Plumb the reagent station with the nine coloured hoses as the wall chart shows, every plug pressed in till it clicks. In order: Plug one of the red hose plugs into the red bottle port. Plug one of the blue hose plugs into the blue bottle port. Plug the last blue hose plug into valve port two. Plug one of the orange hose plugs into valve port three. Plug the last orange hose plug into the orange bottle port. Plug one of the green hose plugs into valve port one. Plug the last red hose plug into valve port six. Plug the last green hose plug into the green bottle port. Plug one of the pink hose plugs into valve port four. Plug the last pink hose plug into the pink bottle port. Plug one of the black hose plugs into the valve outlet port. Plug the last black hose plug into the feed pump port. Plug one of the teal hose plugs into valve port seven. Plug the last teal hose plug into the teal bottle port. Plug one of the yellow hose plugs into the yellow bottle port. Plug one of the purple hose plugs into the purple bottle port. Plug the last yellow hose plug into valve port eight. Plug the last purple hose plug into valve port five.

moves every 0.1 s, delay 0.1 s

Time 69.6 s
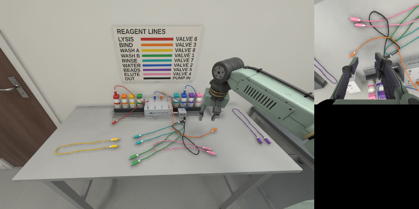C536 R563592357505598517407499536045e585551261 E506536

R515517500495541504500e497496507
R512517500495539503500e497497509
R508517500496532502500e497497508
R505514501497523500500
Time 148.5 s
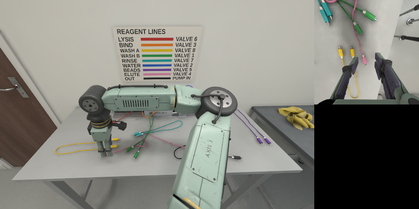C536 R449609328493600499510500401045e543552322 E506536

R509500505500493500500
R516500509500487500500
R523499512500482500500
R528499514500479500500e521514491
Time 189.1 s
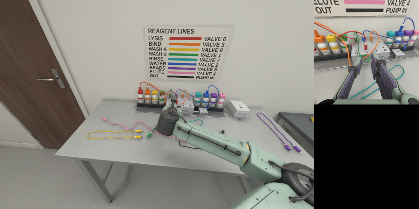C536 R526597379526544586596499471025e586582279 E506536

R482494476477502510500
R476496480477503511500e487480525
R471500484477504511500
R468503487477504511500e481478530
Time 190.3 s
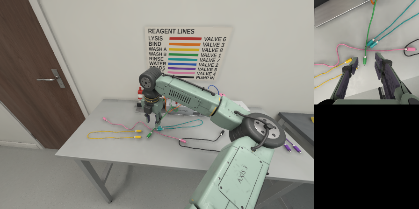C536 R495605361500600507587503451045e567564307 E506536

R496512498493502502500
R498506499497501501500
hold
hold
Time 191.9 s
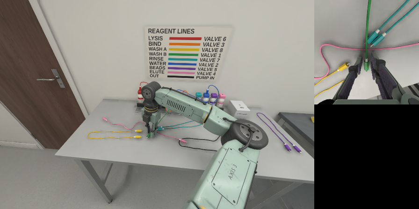C536 R493622360496600495582500443023e566574310 E506536

R500500500500500500477
hold
hold
hold
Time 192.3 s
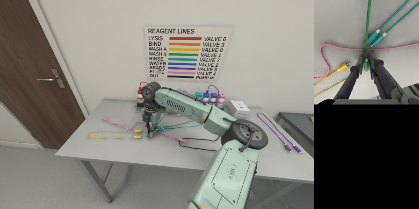C536 R493622360496600495582500443014e566574310 E506536

hold
hold
hold
R500498500
R500495500
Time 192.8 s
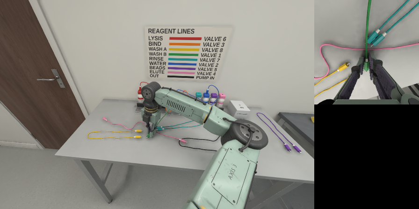C536 R493622360496600495582500443013e566574310 E506536

R500487500
R500479500
R500475500
R500476500e497483500
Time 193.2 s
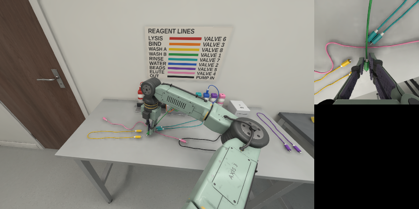C536 R493616360496600495582500443013e566572310 E506536

R500484500e499484498
R500491500e499486498
R500497500e500492498
Re499497500
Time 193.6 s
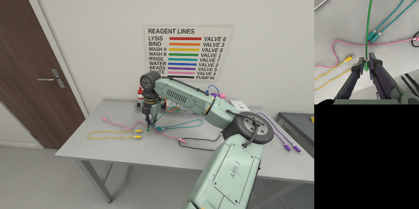C536 R493610360496600495582500443013e565566309 E506536

hold
hold
R500498500
R500495500502500500500
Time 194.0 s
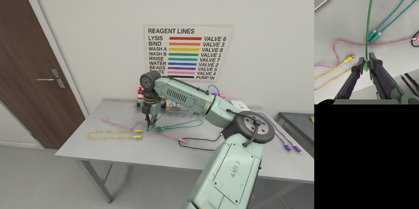C536 R493609360496600495582500443013e565565309 E506536

R501486501505498499500
R501477502509497499500
R501466503514495498500e505481489
R502460505519494497500e506476485
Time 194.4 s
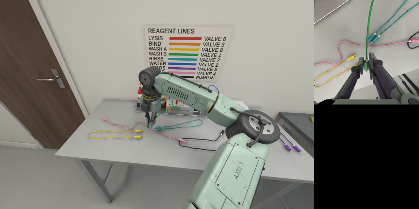C536 R493602361497600504584504446013e566562308 E506536

R503455508522493496500e507476483
R505456511522493496500e507480483
R506457515522493495500e506483484
R508458518523493494500e506485484
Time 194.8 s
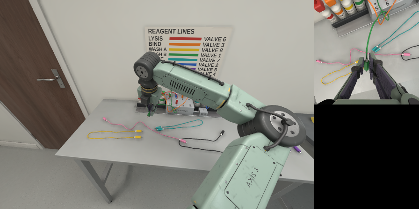C536 R495584365501594534589514457013e568553301 E506536

R509464523522493494500e506490486
R512468529522494493500
R513476535523494493500
R514485538523495492500
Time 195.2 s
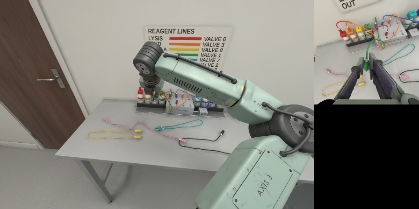C536 R499569375506579562594516471013e570548296 E506536

R515495542523495492500
R515503543523495491500e510516495
R513512543523496491500e509519498
R511517541523497491500
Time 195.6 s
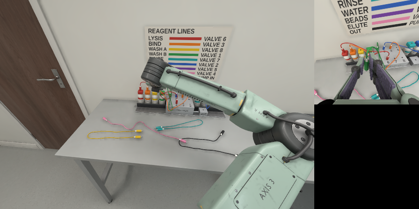C536 R505568392509554583598511482013e574553294 E506536

R509522538523497490500
R508525536521497491500
R506525533517498492500
R504522532512499494500
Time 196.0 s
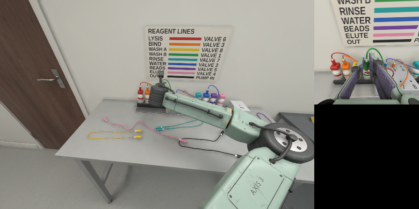C536 R509576408511526596599501488013e576564296 E506536

R502517528507500497500
R503512525503500499500
R502508521
R502505516
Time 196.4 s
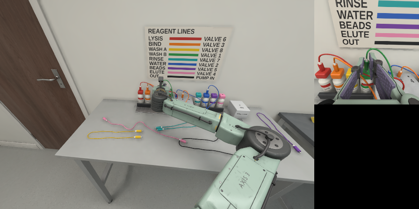C536 R511582419512516598599498488013e574573301 E506536

R501503509
R501501504
hold
hold
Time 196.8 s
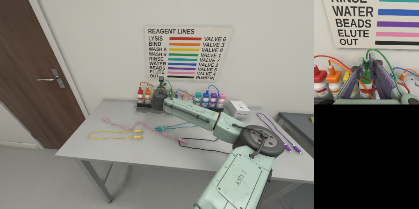C536 R511583423512516598599498489013e572574303 E506536

hold
R499503500
R498506499501500500500
R499508499
R500508500
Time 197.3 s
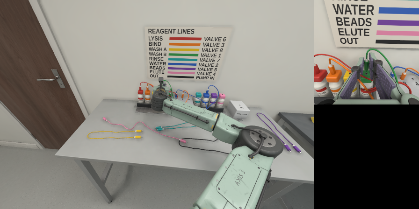C536 R511584422511516598599498489013e572575303 E506536

R500508500
R500508500
R500509500
R499510500
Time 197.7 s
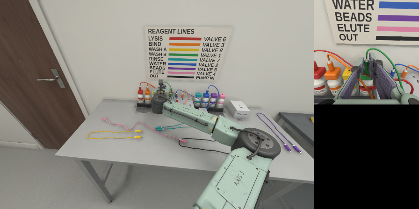C536 R511587422512515598599498489013e572577303 E506536

R499511500
R499511501498500500500
hold
hold
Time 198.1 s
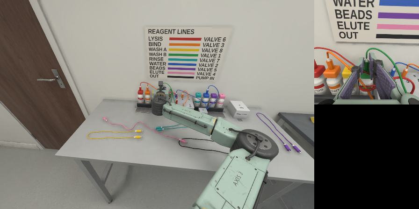C535 R511589422512514598599498488013e572579304 E506536

R500502500
R500499500
R499498500
hold
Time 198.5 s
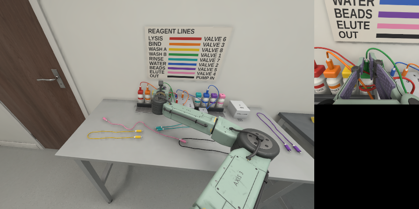C536 R511589422512516598599498488013e572578303 E506536

hold
R499499500500499500515
R500499500500499500512
R500500499
